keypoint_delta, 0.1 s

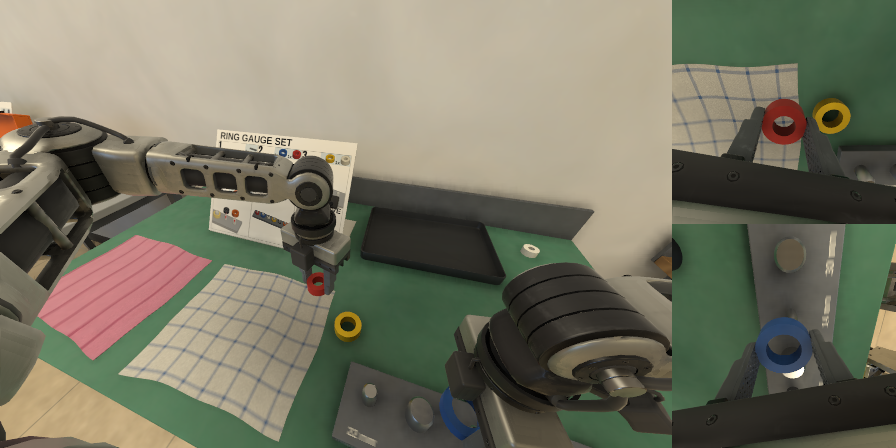R 164 353 88, 1 100 1, -14 1 -99, 54. L -35 347 284, 0 100 0, 84 0 -54, 42. Base. Camera 430, 0 59 81, 100 0 0

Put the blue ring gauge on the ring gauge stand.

R498500500498500489500499508 L500500500492499505509499495 B500500500
